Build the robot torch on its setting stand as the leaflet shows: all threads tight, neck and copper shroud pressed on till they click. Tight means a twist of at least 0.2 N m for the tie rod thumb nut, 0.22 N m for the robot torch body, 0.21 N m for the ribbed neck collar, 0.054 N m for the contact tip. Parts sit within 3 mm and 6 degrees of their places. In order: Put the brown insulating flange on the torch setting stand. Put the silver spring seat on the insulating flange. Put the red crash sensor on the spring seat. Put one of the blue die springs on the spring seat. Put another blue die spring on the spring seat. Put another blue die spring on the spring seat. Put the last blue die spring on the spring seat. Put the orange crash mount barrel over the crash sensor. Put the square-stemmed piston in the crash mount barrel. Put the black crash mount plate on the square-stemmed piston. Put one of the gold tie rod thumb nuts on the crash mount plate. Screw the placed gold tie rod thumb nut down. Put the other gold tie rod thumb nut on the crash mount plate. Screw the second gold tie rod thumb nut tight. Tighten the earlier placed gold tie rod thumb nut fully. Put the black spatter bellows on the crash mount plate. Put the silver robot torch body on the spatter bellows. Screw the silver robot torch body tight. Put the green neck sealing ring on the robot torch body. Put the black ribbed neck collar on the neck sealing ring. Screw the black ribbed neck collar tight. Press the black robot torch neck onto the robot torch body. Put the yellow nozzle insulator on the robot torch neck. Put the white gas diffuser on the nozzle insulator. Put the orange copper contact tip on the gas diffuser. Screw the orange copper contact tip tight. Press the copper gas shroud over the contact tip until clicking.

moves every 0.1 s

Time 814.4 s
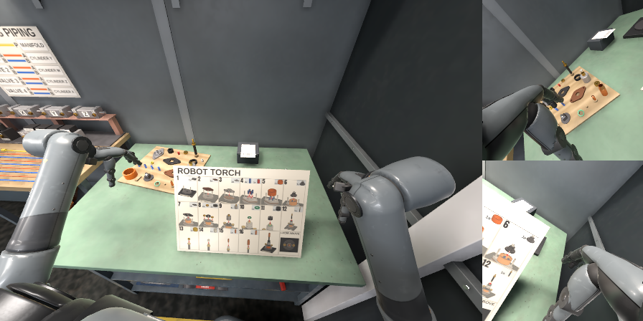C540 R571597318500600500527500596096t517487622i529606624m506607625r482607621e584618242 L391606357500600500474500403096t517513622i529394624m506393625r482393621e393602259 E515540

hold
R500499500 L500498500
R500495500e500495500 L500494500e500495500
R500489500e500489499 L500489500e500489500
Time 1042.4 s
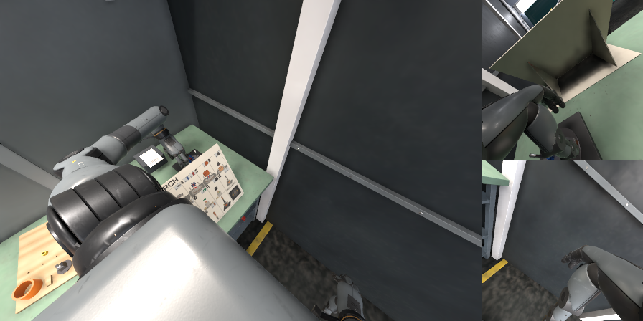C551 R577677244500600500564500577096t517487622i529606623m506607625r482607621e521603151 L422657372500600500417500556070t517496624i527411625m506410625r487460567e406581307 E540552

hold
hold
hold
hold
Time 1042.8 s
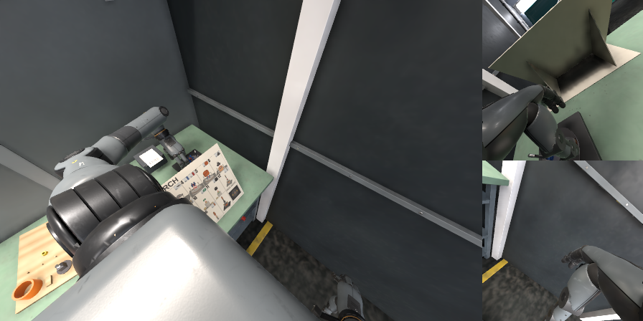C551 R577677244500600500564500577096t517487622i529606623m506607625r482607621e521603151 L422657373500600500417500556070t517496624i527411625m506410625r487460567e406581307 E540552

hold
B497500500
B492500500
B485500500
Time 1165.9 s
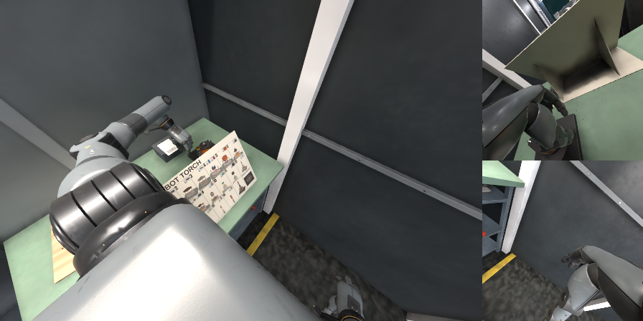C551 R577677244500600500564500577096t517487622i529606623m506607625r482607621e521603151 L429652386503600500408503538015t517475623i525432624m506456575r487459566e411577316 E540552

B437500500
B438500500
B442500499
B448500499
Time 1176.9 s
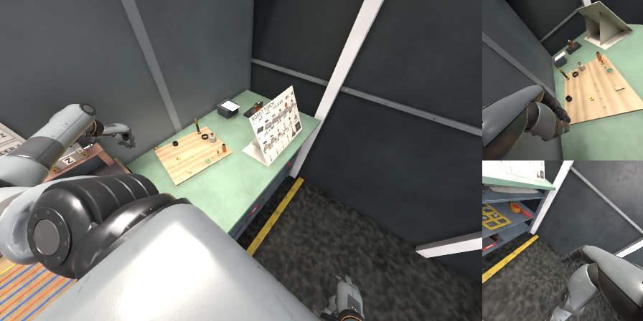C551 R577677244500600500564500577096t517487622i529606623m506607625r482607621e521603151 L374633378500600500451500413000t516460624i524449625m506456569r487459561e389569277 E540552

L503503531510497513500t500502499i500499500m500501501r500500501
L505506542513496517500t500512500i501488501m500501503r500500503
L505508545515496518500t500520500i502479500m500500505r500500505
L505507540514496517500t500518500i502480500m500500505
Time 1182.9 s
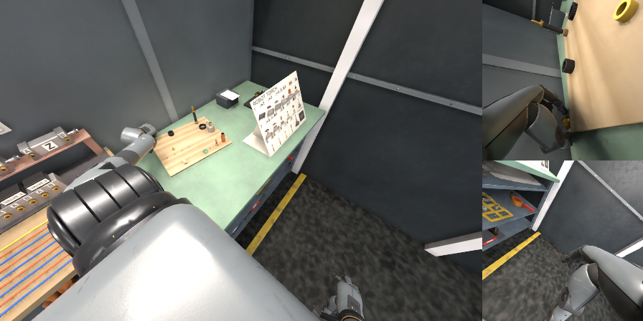C551 R577677244500600500564500577096t517487622i529606623m506607625r482607621e521603151 L369660419449579534460513409020t517479623i526428625m506456575r487459567e410591303 E540552

L500500499505500497500
L499499498511500493500
L499500498509500494500
L500500499504500497500
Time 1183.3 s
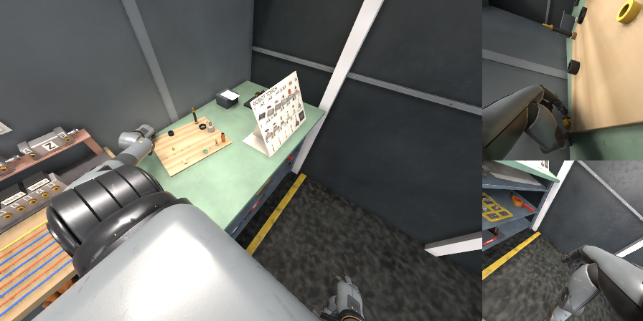C551 R577677244500600500564500577096t517487622i529606623m506607625r482607621e521603151 L369659419454578543461526411020t516479623i526428625m506456575r487459567e409592301 E540552

L500501500
hold
Li500501500
Lt501500500i500504500
R500500500 Li500504500
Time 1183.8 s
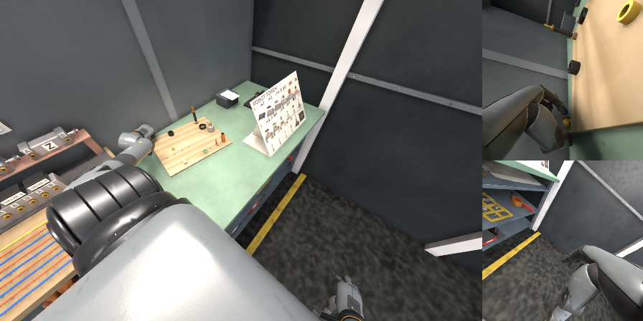C551 R577677244500600500564500577096t517487622i529606623m506607625r482607621e521603151 L369659419455578543462526411020t516479623i526430625m506456575r487459567e409592301 E540552

Li500505500
Li500505500
Li500505500
Li499505500
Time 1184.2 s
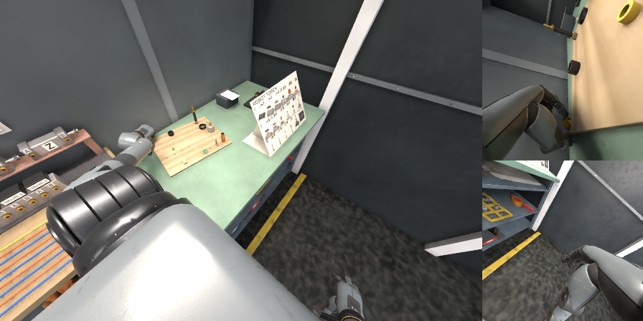C551 R577677244500600500564500577096t517487622i529606623m506607625r482607621e521603151 L369659419455578543462526411017t516479623i525436625m506456575r487459567e409592301 E540552

Li499505500
Li499505500
Li499506500
Lt501498500i500502499
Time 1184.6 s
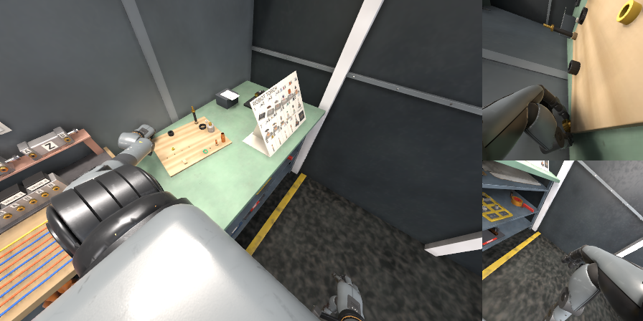C551 R577677244500600500564500577096t517487622i529606623m506607625r482607621e521603151 L369659419455578543462526411014t516479623i525441625m506456575r487459567e409592301 E540552

Lt502492499i500505497m500500498r500500499
Lt502487498i499509496m500500497r500500497
Lt502487498i499510497m500500497
Lt502493499i500506498m500500497r500500497
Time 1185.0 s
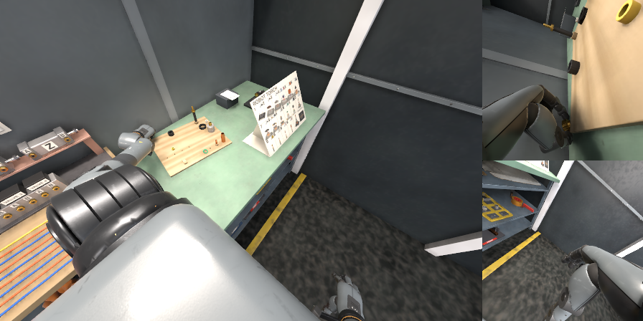C551 R577677244500600500564500577096t517487622i529606623m506607625r482607621e521603151 L369659419455578543462526411011t515477623i524442624m506456573r487459565e409592301 E540552

Lt503496500i500504499m500500497r500500497
Lm500500497r500500497
Lm500500497r500500497
Lt502494499i499505498m500500497r500500497
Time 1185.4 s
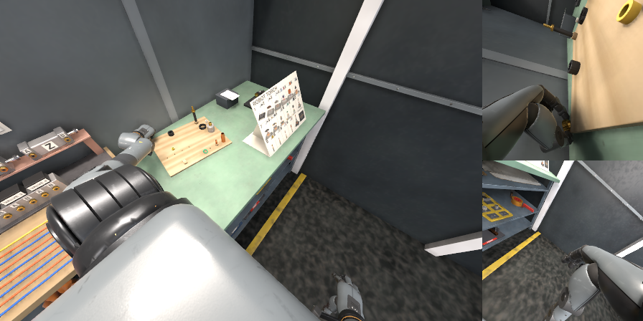C551 R577677244500600500564500577096t517487622i529606623m506607625r482607621e521603151 L369659419455578543462526411012t515477624i525442625m506456569r487459561e409592301 E540552

Lt502492498i499507497m500500497r500499498
L500500500m500500497r500499498
L500499500t502494499i499505499
Lm500499498r500499499
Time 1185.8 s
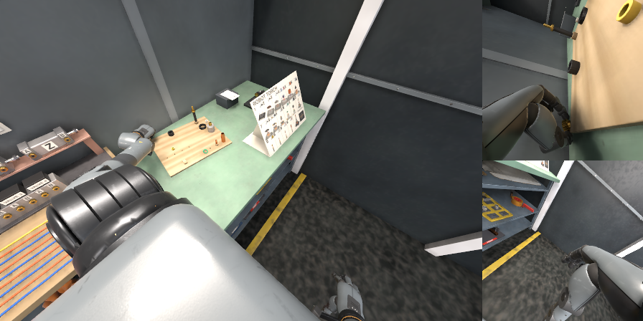C551 R577677244500600500564500577096t517487622i529606623m506607625r482607621e521603151 L369659418455578543462526411012t515477623i525442624m506456565r487458558e409592301 E540552

Lr500499499
Lt502492499i499508498
hold
hold
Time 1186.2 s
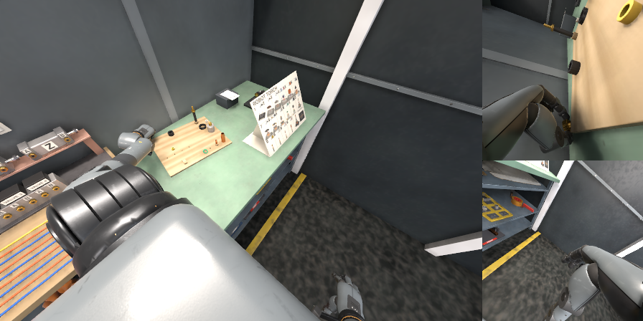C551 R577677244500600500564500577096t517487622i529606623m506607625r482607621e521603151 L369659418455578543462526411012t515477623i524442625m506455564r486457557e409592301 E540552

hold
L500498500
L500495500
L501493500
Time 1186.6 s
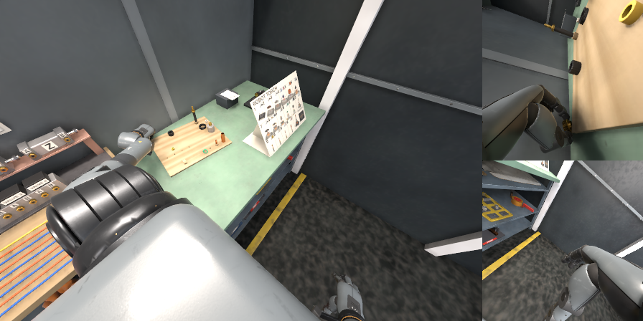C551 R577677244500600500564500577096t517487622i529606623m506607625r482607621e521603151 L369658418455578543462526411012t515477623i524442625m506455564r486457557e408592300 E540552

L502492499
L505491498499499502500
L509489497498498505500
L511489496498498506500
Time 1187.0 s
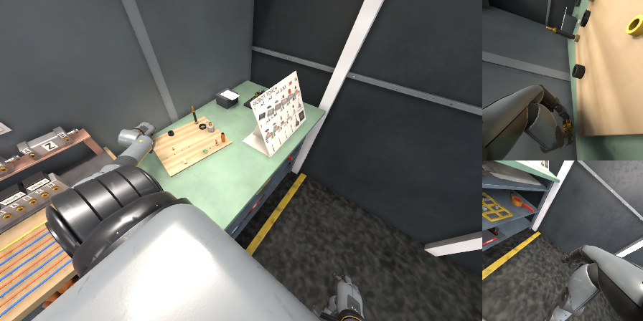C551 R577677244500600500564500577096t517487622i529606623m506607625r482607621e521603151 L371654418452577541462523411012t515477623i524442625m506455564r486457557e409596296 E540552

L509490495498498506500
L509491496498498505500
L509492496498498505500
L509495496498498505500
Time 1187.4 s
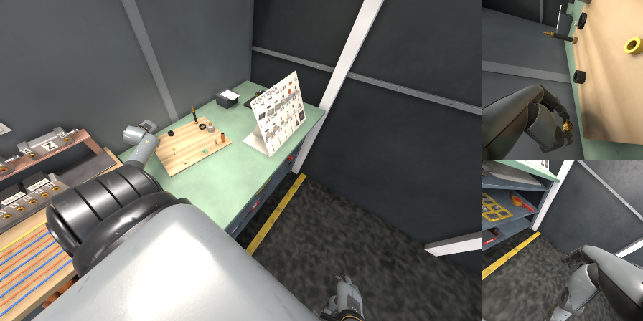C551 R577677244500600500564500577096t517487622i529606623m506607625r482607621e521603151 L375650416444574537463518409012t515477623i524442625m506455564r486457557e413602292 E540552

L509497496499498505500
L506497498
L503499500499500501500
L500500500
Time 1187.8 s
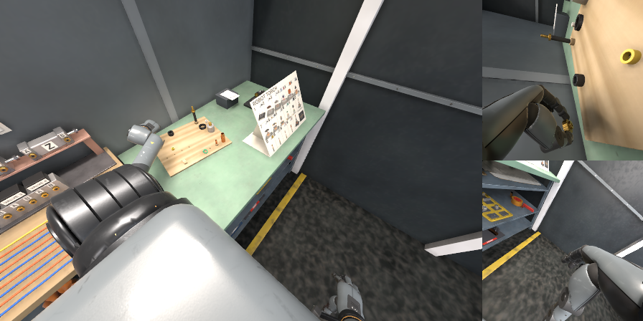C551 R577677244500600500564500577096t517487622i529606623m506607625r482607621e521603151 L377649415440572535464515408012t515477623i524442625m506455564r486457557e415604291 E540552

hold
hold
hold
L507506498502494505500
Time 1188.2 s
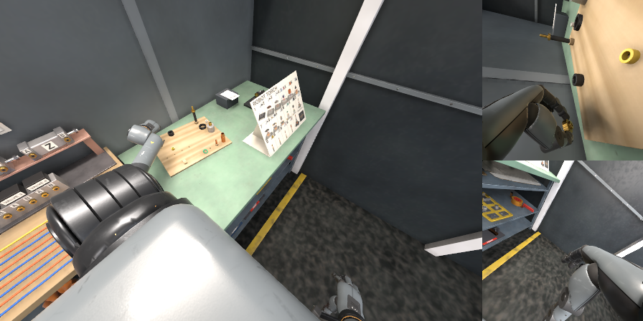C551 R577677244500600500564500577096t517487622i529606623m506607625r482607621e521603151 L377649414439571534465514408012t515477623i524442625m506455564r486457557e415604291 E540552

L514512495503489510500
L519514494503488512500t502490498i499508497
L519511495503488512500t502489498i499510496
L517511495502490510500t502487498i499511496
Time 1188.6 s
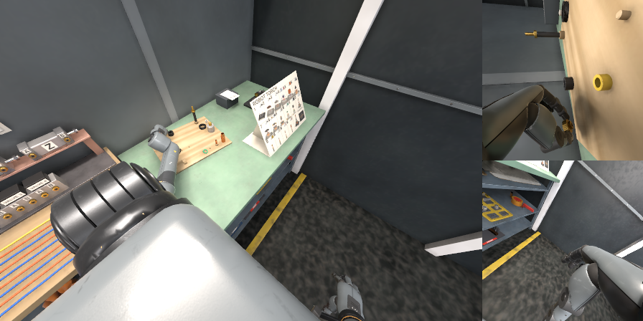C551 R577677244500600500564500577096t517487622i529606623m506607625r482607621e521603151 L384654412423559525479514403012t515477623i524443625m506455564r486457557e438616293 E540552

L513509496502492507500t503486497i499513495r500500499
L507505498501496504500t503487498i499511496m500500499
Lt503489498i499509497
Lt503492499i500507498
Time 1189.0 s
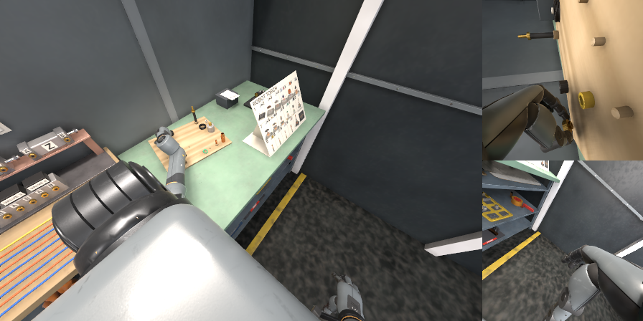C551 R577677244500600500564500577096t517487622i529606623m506607625r482607621e521603151 L386656411419555522483514402011t515476624i524442625m506455563r486457556e447618295 E540552

hold
Lm500500501r500500501
hold
hold
L500500500
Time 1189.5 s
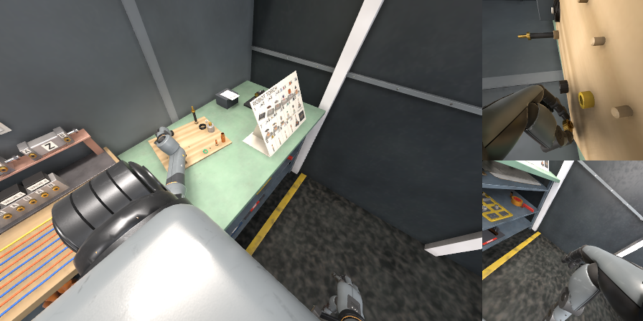C551 R577677244500600500564500577096t517487622i529606623m506607625r482607621e521603151 L386656411419555522483514402012t516477624i524442625m506455564r486457557e447618295 E540552

L500501500
L500502500
L501502500
L501502500
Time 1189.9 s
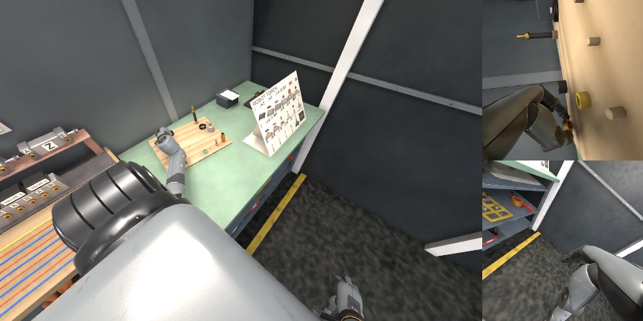C551 R577677244500600500564500577096t517487622i529606623m506607625r482607621e521603151 L386656411419555522483514402012t516477624i524442625m506455564r486457557e447618295 E540552

L500502500
L500502500
L500503500
L500500500
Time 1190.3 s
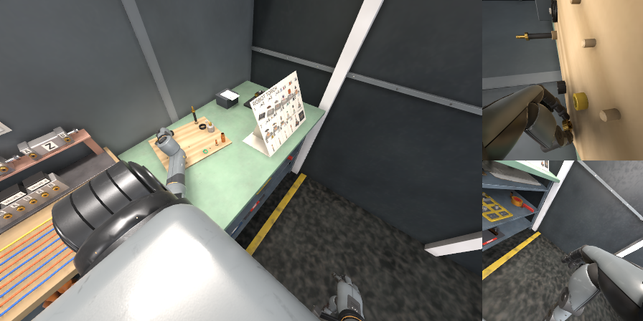C551 R577677244500600500564500577096t517487622i529606623m506607625r482607621e521603151 L386657411419555522483514402012t515477624i524442625m506455564r486457557e447618295 E540552

Lt502491498i499508497
hold
Lm500500499r500500499
hold
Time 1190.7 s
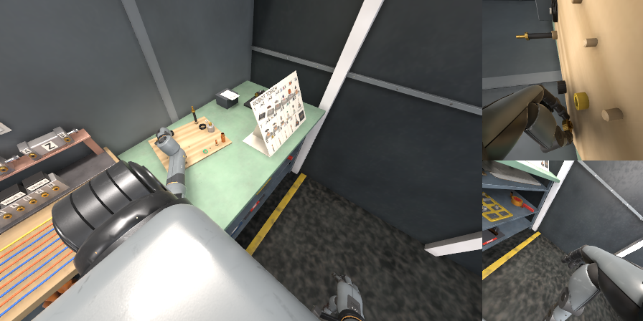C551 R577677244500600500564500577096t517487622i529606623m506607625r482607621e521603151 L386657411419555522483514402012t515477623i524442625m506455564r486457557e447618295 E540552

hold
Lt502492499i499507498
Lt501497499i500503499
Lt500501500i500499500
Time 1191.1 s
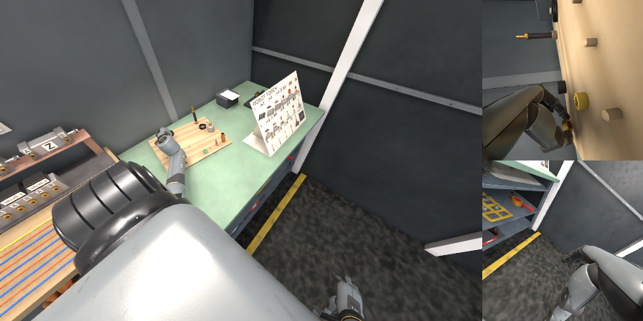C551 R577677244500600500564500577096t517487622i529606623m506607625r482607621e521603151 L386657411419555522483514402013t515477623i524442625m506455563r486457556e447618295 E540552

Lt500501500
Lt500502500i500498500
Lt500502500i500498500
Lt500504500i500495500m500500501r500500501
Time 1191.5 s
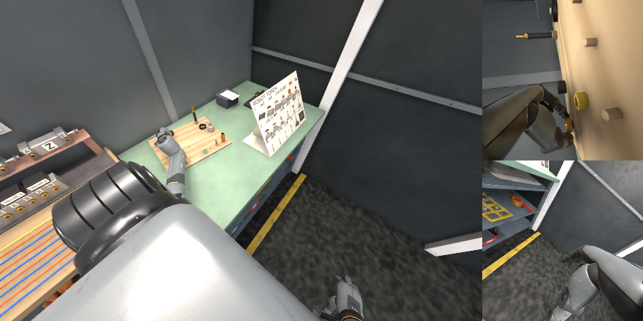C551 R577677244500600500564500577096t517487622i529606623m506607625r482607621e521603151 L386657411419555522483514402016t515480623i525439625m506455563r486457556e447618295 E540552

Lt501503500i501490500m500501505r500501505
Lt502500500m500500506r500503506
Lt501497500m500500506r500502507
Lt501496500i500499500m500500506r500501505
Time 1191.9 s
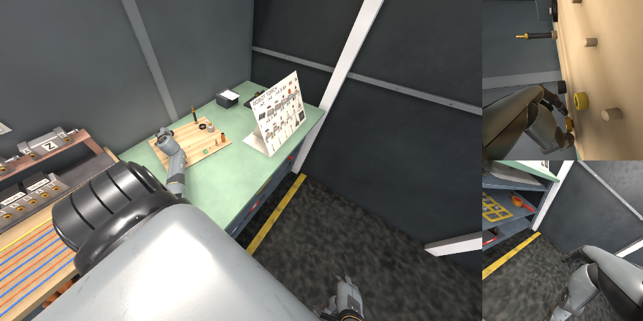C551 R577677244500600500564500577096t517487622i529606623m506607625r482607621e521603151 L386657411419555522483514402021t516480623i526430625m506455570r487460564e447618295 E540552

Lm500501505r500500504
Lt500498500
Lm500500502
Lt500499500
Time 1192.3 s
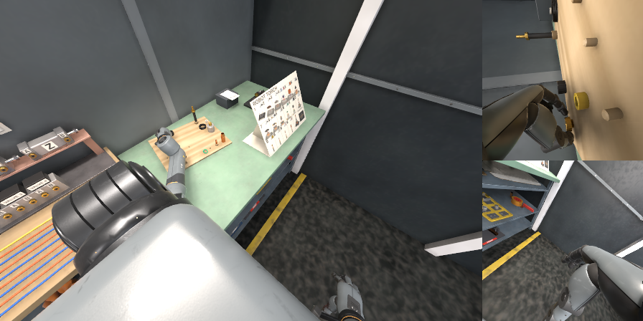C551 R577677244500600500564500577096t517487622i529606623m506607625r482607621e521603151 L386657411419555522483514402018t516478624i526430625m506456575r487460567e447618295 E540552

hold
hold
hold
L501498496501499497500t500503500i500496500
L501496492502499492500
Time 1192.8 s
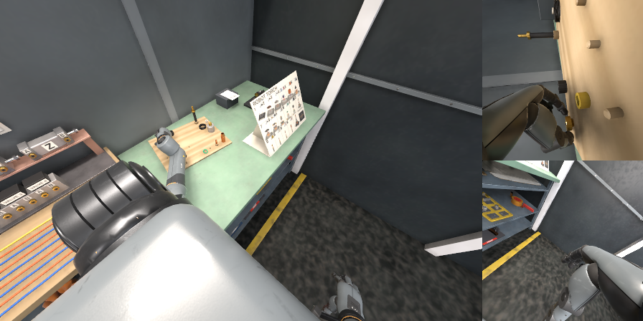C551 R577677244500600500564500577096t517487622i529606623m506607625r482607621e521603151 L387656410421558522485516402020t516479624i526428625m506456575r487460567e448618294 E540552

L500495494500500489500
L498496498497500487500
L498497501496501486500
L498498501495502484500
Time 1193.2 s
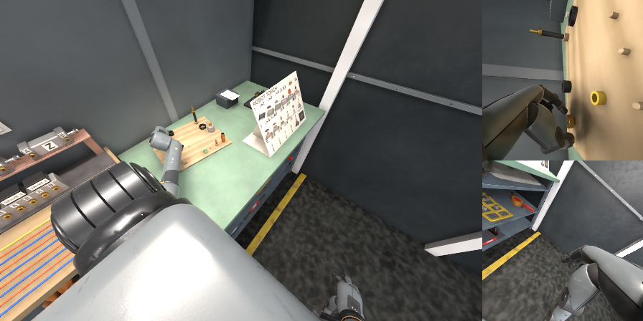C551 R577677244500600500564500577096t517487622i529606623m506607625r482607621e521603151 L386656409434573520487515402023t516480624i526427625m506456575r487460567e441618292 E540552

L497498500495502484500
L498497500495502484500
L498497501495503483500
L497499501494503483500
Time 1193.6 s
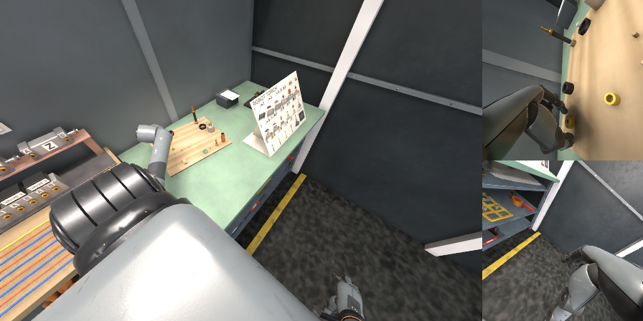C551 R577677244500600500564500577096t517487622i529606623m506607625r482607621e521603151 L386655409455588516485510402023t516480624i526427625m506456575r487460567e431613294 E540552

L497500501494504484500
L497500501494504484500
L497499501494504484500
L497499501494505484500
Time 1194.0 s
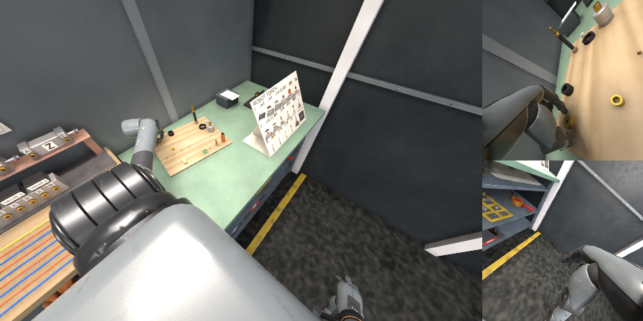C551 R577677244500600500564500577096t517487622i529606623m506607625r482607621e521603151 L385656409477597509481505402023t516480624i526427625m506456575r487460567e424607299 E540552

L497500501493506484500
L498501502493506485500
L499501502495504488500
L499500500496503492500
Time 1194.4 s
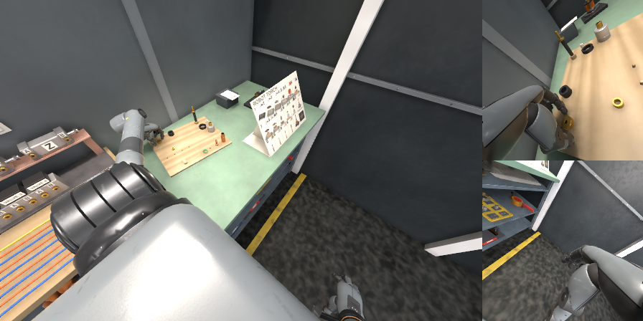C551 R577677244500600500564500577096t517487622i529606623m506607625r482607621e521603151 L385656409497600501474501404023t516480624i526427625m506456575r487460567e420597308 E540552

L499499499498502496500
L500499500
hold
hold
hold
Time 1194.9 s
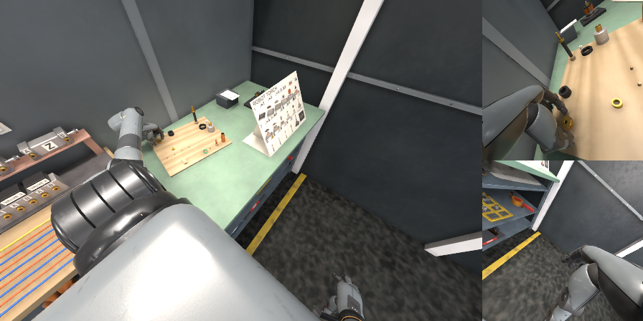C551 R577677244500600500564500577096t517487622i529606623m506607625r482607621e521603151 L385656410499600500473500404023t516480624i526427625m506456575r487460567e420595311 E540552

L500502501t501497500i500504499
L500503501t501492499i499509498m500500498r500500499
L500502501t501497500i500504500m500501500r500499500
Lt500501500i500498500m500500501r500500501
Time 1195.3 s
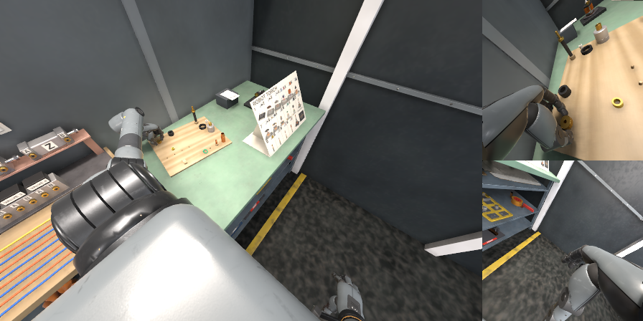C551 R577677244500600500564500577096t517487622i529606623m506607625r482607621e521603151 L385657410499600500473500404015t517476623i525432625m506457574r487460566e420594312 E540552

Li500496501m500500501r500500501
hold
hold
Lt500495500i500505500
hold
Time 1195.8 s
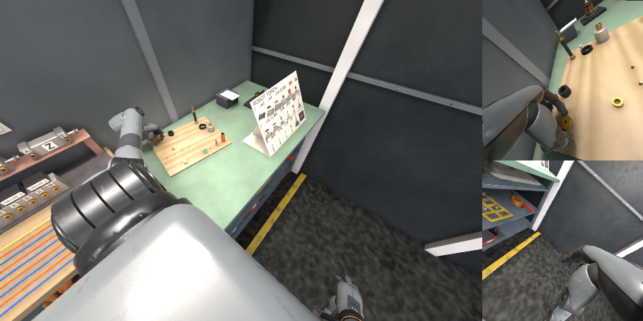C551 R577677244500600500564500577096t517487622i529606623m506607625r482607621e521603151 L385657410499600500473500404015t517476623i525432625m506456575r487460567e420594312 E540552

Lt500495500i500506500
Lt500496500i500506500
Lt500497500i500506500
Lt500501500i500502499
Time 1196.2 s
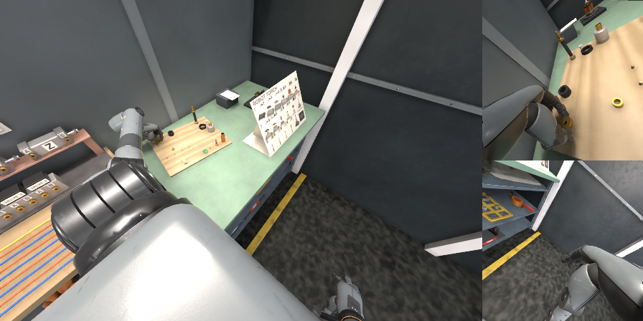C551 R577677244500600500564500577096t517487622i529606623m506607625r482607621e521603151 L385657410499600500473500404010t517473624i525437626m506456575r487460567e420594312 E540552

Lt500495499i499506498m500500499r500500499
Lt501488497i499511496m500500497r500500497
Lt502484496i499515495
Lm500500497r500500497
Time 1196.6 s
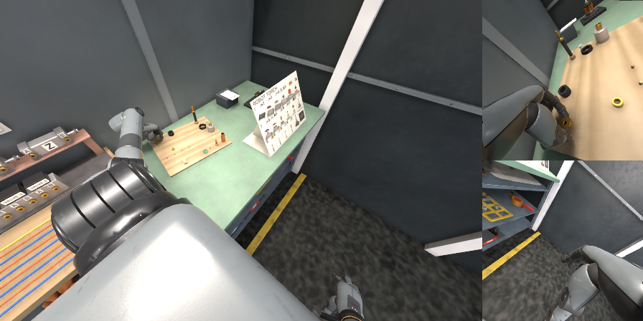C551 R577677244500600500564500577096t517487622i529606623m506607625r482607621e521603151 L385657410499600500473500404008t516471623i525438625m506456572r487460564e420594312 E540552

Lt503485496i499515495m500500497r500500497
Lm500500497r500500497
Lm500500497r500500497
Lm500500497r500500497
